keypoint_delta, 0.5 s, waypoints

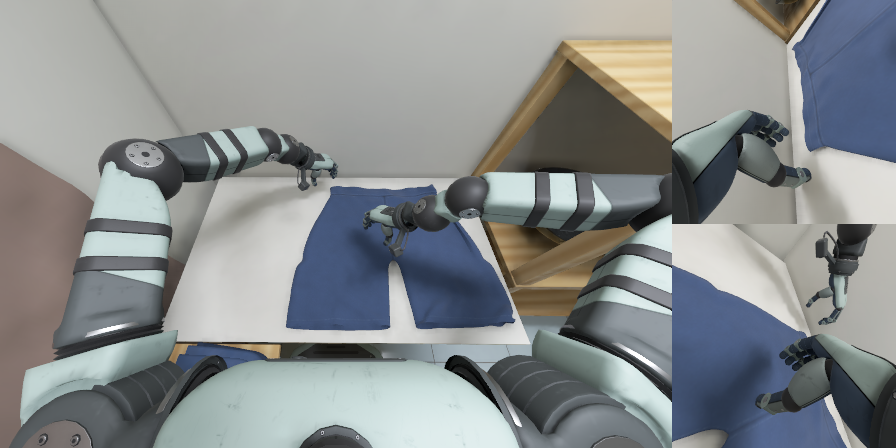R 109 527 305, -1 100 -4, -64 3 77, 57, tips 13 4 104, 18 74 105, 4 74 105, -11 74 102. L -39 533 513, -3 99 15, -86 6 -50, 53, tips 13 -7 105, 17 -72 105, 4 -73 105, -10 -73 102. Base. Head 0 57. Camera 627, 0 84 54, 100 0 0

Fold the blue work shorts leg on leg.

R421517431512500514486499470t500501500i500498500m500499500r500498500 L514515490502497531506497501t500499500i500501500m500501500r500501500 B500500500 E501500
